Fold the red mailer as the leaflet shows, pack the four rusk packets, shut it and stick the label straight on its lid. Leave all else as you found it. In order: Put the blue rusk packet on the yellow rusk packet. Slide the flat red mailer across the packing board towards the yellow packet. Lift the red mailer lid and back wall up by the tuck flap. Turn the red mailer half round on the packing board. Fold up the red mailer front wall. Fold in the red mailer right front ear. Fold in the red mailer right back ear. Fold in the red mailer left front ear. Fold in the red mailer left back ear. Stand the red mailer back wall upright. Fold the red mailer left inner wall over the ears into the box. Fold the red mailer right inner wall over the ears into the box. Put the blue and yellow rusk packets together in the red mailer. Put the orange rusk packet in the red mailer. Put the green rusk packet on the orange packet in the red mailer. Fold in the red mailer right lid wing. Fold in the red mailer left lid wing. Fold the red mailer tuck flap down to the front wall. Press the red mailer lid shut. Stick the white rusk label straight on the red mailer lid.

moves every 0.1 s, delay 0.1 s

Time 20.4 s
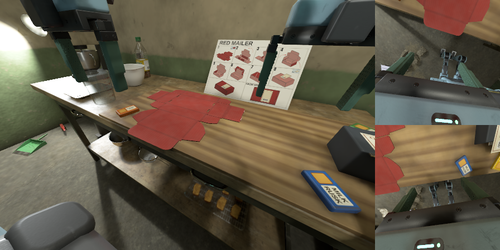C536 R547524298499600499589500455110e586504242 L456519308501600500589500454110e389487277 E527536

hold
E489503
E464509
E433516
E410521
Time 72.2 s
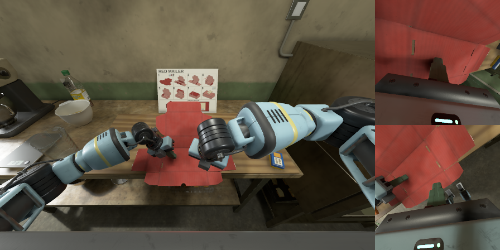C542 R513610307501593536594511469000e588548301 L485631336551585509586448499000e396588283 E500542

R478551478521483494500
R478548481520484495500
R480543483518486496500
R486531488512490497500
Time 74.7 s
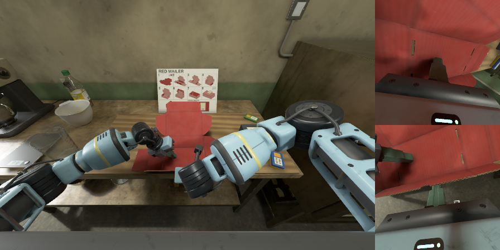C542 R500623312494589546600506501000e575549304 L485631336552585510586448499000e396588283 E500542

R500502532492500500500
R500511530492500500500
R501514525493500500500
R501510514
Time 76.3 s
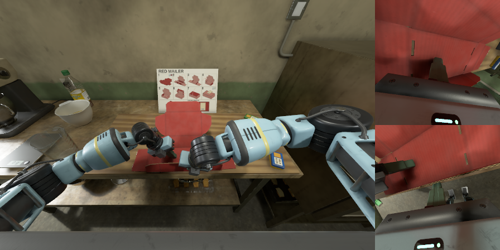C542 R501623312477593528596527489000e589554300 L485631336552585510585448499000e396588283 E500542

R523507483493507515500
R529508487493507515500
R532508490494507515500e551509467
R533507494494506514500e549506463
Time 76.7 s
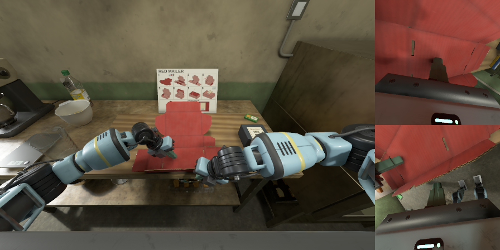C542 R513626305459588523586546476000e610559288 L485631336552585510585448499000e396588282 E500542

R533507497493506514500e546504460
R534506500494507515500e541501457
R531505505495506513500
R524500516497503507500
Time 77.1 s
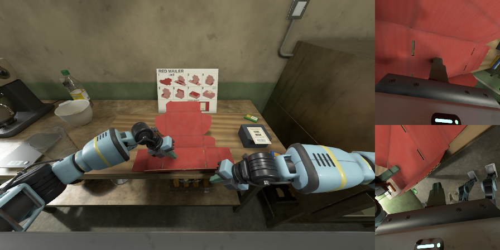C542 R527628305444580521572560464000e627560271 L485631336552585510586448499000e396588283 E500542

R515496525
R507494530
R500494530
R492494529
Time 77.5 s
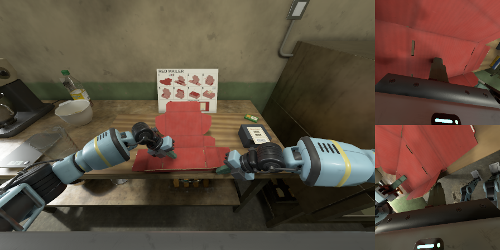C542 R531626316442579520571561463000e627556272 L485631336552585510585448499000e396588283 E500542

R484494526
R477495521
R473497514
R470499505e479501520
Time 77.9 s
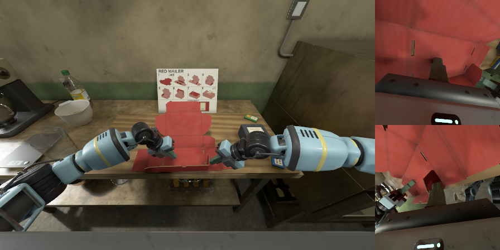C542 R522623324443579520571560463000e620557281 L485631336552585510586448499000e396588282 E500542

R470502495e481502517
R473504487
R479505485
R489503492
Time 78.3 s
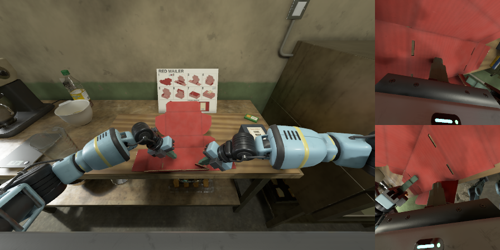C542 R511624320443579520571560463000e613559287 L485631336552585510585448499000e396588282 E500542

hold
hold
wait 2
R501502502
hold
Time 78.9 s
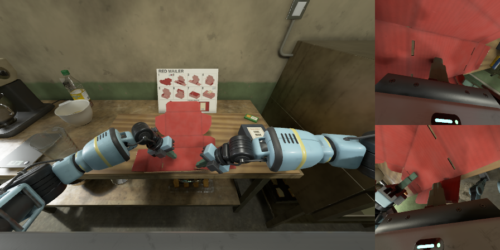C542 R510624319442579520571561464000e612559287 L485631336552585510585448499000e396588282 E500542

hold
hold
hold
R502500503
